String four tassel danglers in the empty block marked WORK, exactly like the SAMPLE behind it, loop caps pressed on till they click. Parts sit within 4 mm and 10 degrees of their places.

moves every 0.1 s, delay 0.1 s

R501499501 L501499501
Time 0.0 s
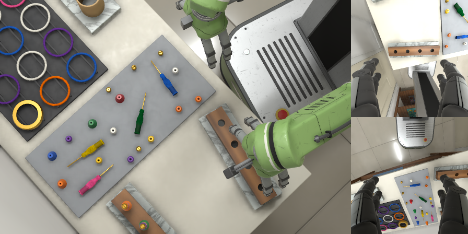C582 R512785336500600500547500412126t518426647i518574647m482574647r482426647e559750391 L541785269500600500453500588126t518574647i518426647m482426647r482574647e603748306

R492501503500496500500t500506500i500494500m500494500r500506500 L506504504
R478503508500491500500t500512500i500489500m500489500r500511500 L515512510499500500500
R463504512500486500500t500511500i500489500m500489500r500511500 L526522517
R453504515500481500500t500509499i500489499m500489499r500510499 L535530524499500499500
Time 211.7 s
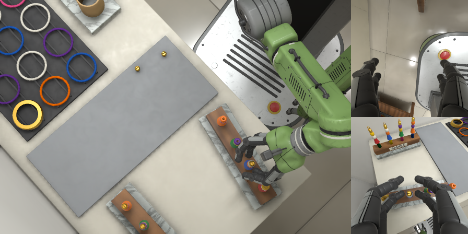C582 R538801266441577475461500592022t518481647i518519647m482519647r482481646e545781346 L606936309517598490420520557126t518574647i518426647m482426647r482574647e623809345

R476475522500499500500
R464486533500497500500
R457499539500497500500
R455510541500497500500
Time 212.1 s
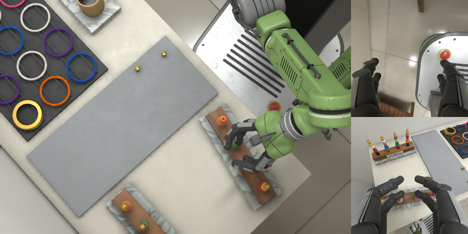C582 R527793276442577473458501591022t518481647i518519647m482519647r482481646e537783358 L606936309517598490420520557126t518574647i518426647m482426647r482574647e623809345

R454517542501497500500
R455520541501498501500
R455521541501498501500
R454521542500497501500
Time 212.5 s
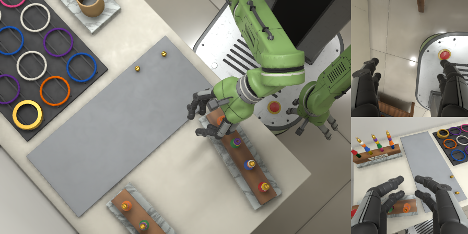C582 R508800293444577470454501589022t518481647i518519647m482519647r482481646e527793378 L606936310517598490420520557126t518574647i518426647m482426647r482574647e623809345

R454521542500497501500
R455522542500497500500
R457522540501497500500
R460521537501498501500
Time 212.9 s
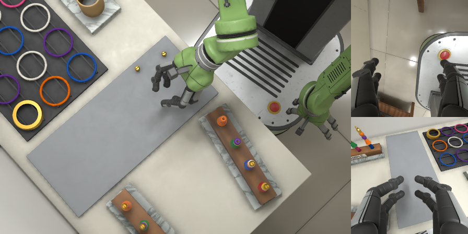C582 R488809311446577467449501586022t518481647i518519647m482519647r482481646e527799401 L606935310518598490420520557126t518574647i518426647m482426647r482574647e623809345

R463521534500498501500
R470521528500498501500
R479521520
R487518511500499500500
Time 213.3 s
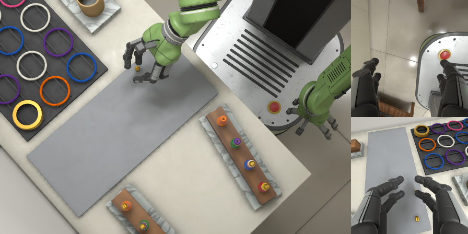C582 R474818324446577465446500584022t518481647i518519647m482519647r482481646e538799411 L606935310517598489420520557126t518574647i518426647m482426647r482574647e623809345

R494514505
R499510501
R500506500
R500503500
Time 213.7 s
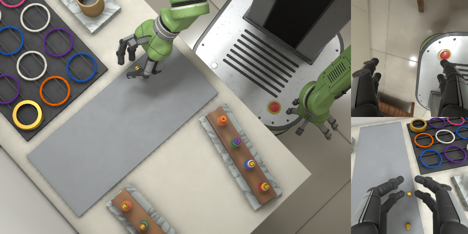C582 R471823326447577465446501584022t518481647i518519647m482519647r482481646e541800412 L606935310518598489420520557126t518574647i518426647m482426647r482574647e623809345

hold
hold
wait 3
R500500499
hold
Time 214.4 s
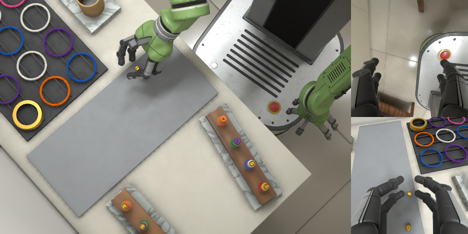C582 R471824326447577465446501584022t518481647i518519647m482519647r482481646e540800412 L606935310518598489420520557126t518574647i518426647m482426647r482574647e623809345

hold
hold
R501508499
R501516499
R500515499
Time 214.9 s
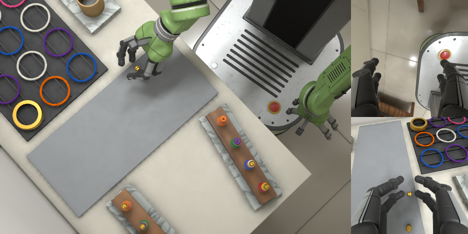C582 R471826326447577465446501584022t518481647i518519647m482519647r482481646e540800412 L606936310518598489420520557126t518574647i518426647m482426647r482574647e623809345

R500510499
R500505500
hold
hold
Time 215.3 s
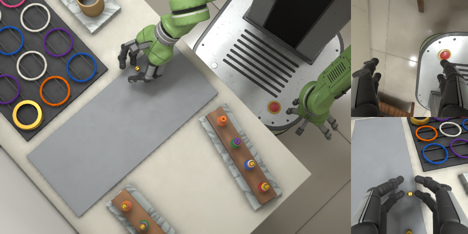C582 R471830325447577465446501584022t518481647i518519647m482519646r482481646e541800413 L606935310518598489420520557126t518574647i518426647m482426647r482574647e623809345

hold
Rt500505500i500495500m500495500r500504500
hold
Rt500506500i500495500r500504500
Rt500505500i500495500m500495500r500504500
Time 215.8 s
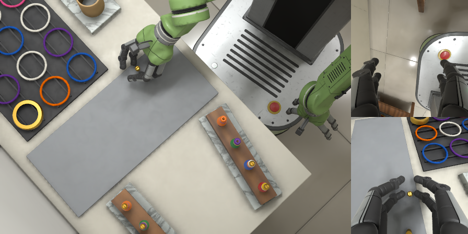C582 R471830326447577465446501584014t518485647i518515647m482516647r482484646e541800413 L606935310518598489420520557126t518574647i518426647m482426647r482574647e623809345

Rt500505500i500495500m500495500r500504500
Rt500505500i500495500m500495500r500504500
Rt500505500i500494500m500498500r500502500
Rt500505500i500494500m500500499r500499500
